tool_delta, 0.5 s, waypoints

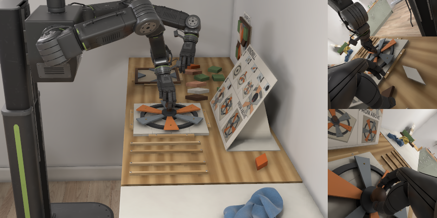R 29 719 1662, 0 100 0, 28 0 -96, 27, tips 11 20 104, 20 60 105, 5 60 105, -8 34 48, -18 34 44. L 97 664 1929, 0 100 -2, 28 2 96, 49, tips 13 -9 104, 20 -70 105, 6 -70 105, -9 -34 55, -18 -33 50. Base. Camera 787, 0 41 91, 100 -1 0

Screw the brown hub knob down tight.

R500501500500500398510t501494500i500505500m500505500r500500503l500499503 L500500500500500500501t500500500i500500500m500500500l500500500 B500500500
